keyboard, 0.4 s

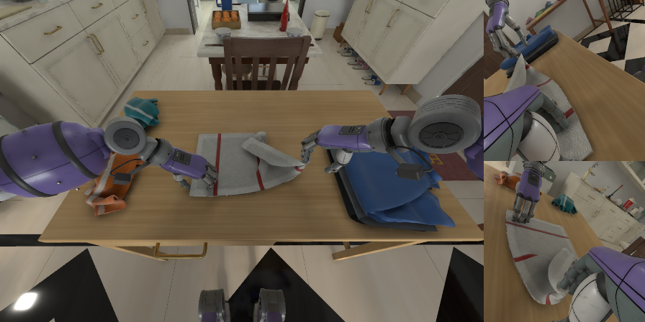R 197 359 252, -5 100 5, -79 -7 61, 47, tips 15 16 124, 21 78 125, 4 77 125, -12 78 122. L -127 439 226, 1 100 1, -100 1 0, 47, tips 15 -16 124, 21 -77 126, 4 -78 125, -13 -78 122. Base. Head 0 54. Camera 1215, 0 81 58, 100 0 0

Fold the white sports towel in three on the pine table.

R> d37 f32 s18 i1 e4 j2 x1 index 0 0 1 L> index 0 0 -1
